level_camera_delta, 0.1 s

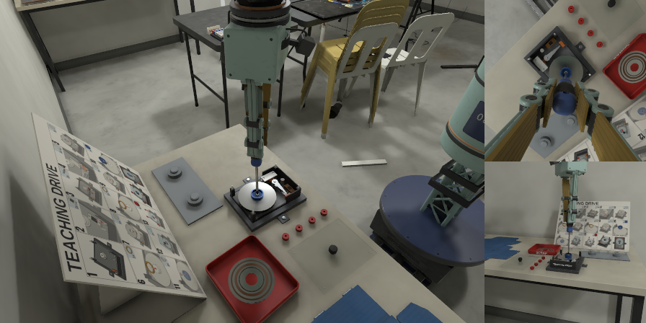R 23 377 468, 0 100 0, -28 0 -96, 30. Base. Camera 1360, -2 68 73, 100 3 0

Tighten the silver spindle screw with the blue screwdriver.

R501502500500542500491 B500500500
